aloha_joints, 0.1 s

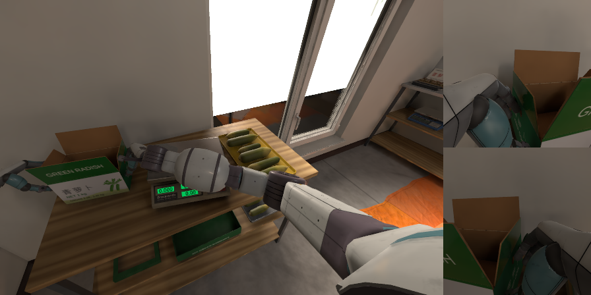R joints 64 22 -61 92 15 -51 87, 820 120 105, 26 58 -78, 97 -17 19, 57, tips 21 19 153, 30 97 154, 6 97 154. L joints 54 35 -7 62 81 -65 -15, 861 409 107, 7 -63 -77, -97 13 -19, 57, tips 21 -19 153, 29 -97 154, 6 -96 154. Torso joints 527. Base. Head -24 39. Camera 157 -35 653, 71 -32 -63, -41 -91 0
[0.941, 0.606, -0.121, 1.085, 1.416, -1.139, -0.261, 0.48, 0.021, -0.019, 0.153, 0.029, -0.097, 0.154, 0.006, -0.096, 0.154, 1.122, 0.378, -1.069, 1.609, 0.259, -0.885, 1.521, 0.48, 0.021, 0.019, 0.153, 0.030, 0.097, 0.154, 0.006, 0.097, 0.154, 0.527, 0.000, 0.000, 0.000, -0.421, 0.687]

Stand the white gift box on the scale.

[0.946, 0.609, -0.124, 1.098, 1.420, -1.153, -0.253, 0.48, 0.021, -0.019, 0.154, 0.032, -0.097, 0.154, 0.006, -0.096, 0.154, 1.133, 0.379, -1.068, 1.619, 0.280, -0.889, 1.509, 0.48, 0.021, 0.019, 0.153, 0.032, 0.097, 0.155, 0.006, 0.097, 0.154, 0.527, 0.000, 0.000, 0.000, -0.418, 0.684]
